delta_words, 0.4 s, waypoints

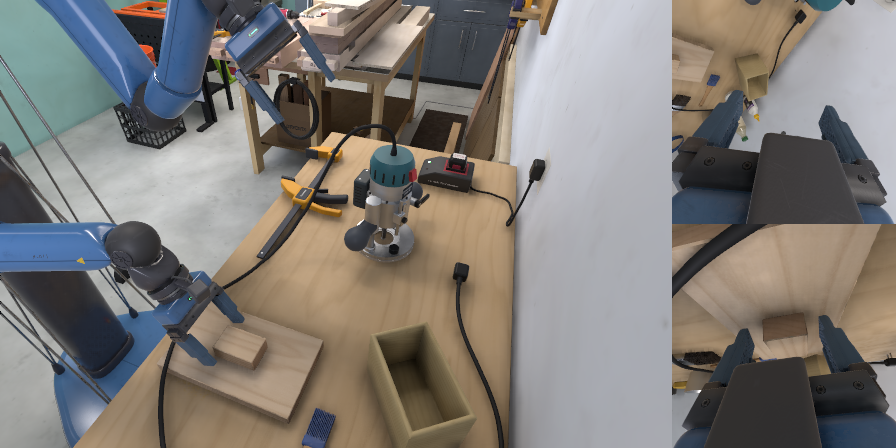R -203 595 361, 47 87 -17, 36 0 93, 80. L -53 236 569, 60 74 -29, 80 -57 20, 94. Camera 644, 0 66 75, 100 0 0

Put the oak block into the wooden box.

R right 3 down 8 tipaway 0 close 40 L right 0 tipaway 0
